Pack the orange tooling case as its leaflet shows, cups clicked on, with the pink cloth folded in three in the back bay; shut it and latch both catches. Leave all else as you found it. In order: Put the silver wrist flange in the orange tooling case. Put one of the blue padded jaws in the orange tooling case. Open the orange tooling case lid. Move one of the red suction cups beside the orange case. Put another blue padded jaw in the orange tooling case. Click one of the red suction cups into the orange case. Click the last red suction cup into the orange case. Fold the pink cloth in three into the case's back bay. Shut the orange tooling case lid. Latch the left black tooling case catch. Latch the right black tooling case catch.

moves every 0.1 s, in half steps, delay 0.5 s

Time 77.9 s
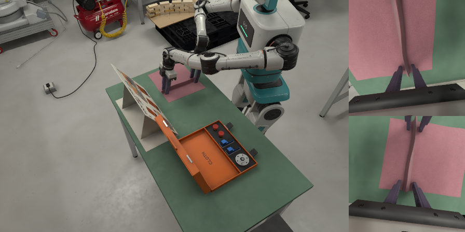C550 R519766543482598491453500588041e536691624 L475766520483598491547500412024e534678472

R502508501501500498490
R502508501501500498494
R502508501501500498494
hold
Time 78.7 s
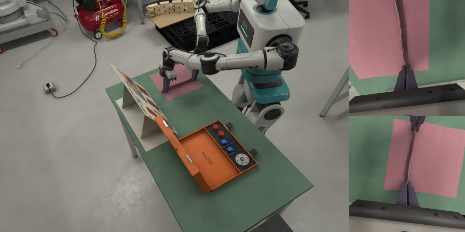C550 R519766543483598491453500588003e536691624 L475766520483598491547501412004e534678472

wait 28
R501480503500500500500e495484502 L500480500
R501454503 L498452499
R500434500 L498430499499500502500
R500426500502500501500 L500426500
R500424500 L500424500e496450489
R500426500 L500426500
R500426500 L500426500
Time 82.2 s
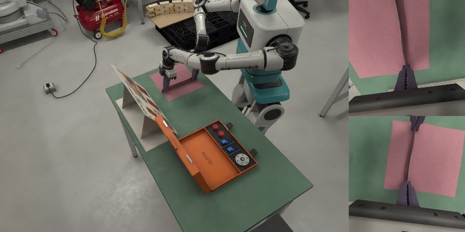C550 R519765544483598491453500588003e535690624 L475765520483598491547500412003e534677471

R500428500 L501426498
R501426498 L501424498
R501422498 L502422496500498500500
R500418496500496500500 L503418490500496500500
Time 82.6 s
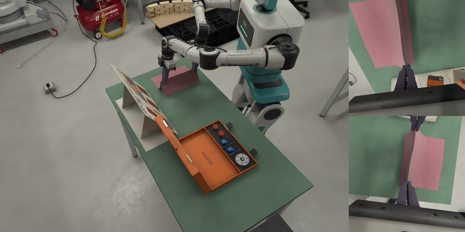C550 R519749544482598491453499588003e533682625 L475749520482598491547501412003e532667468

R497418492500492500500 L504414482500492500500e507448490
R497420487500488500500 L509416469497486501500
R495424482499480502500 L514418453497480501500
R488440470498468504500e490464484 L523432427498468504500
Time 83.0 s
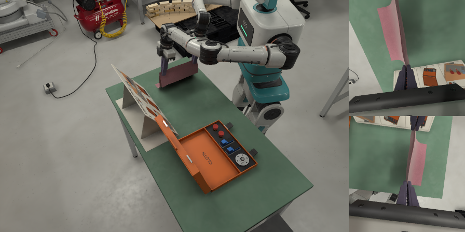C550 R519730543482598491453499588003e531674624 L475729520482598491547501412003e532658466

R484462456497458505500 L533452402497458505500
R479486447498452508500 L541476391497452505500e524474407
R476504444500450509500 L546496389499450506500e527484404
R476510439505452509500 L550510391504450506500e535496397
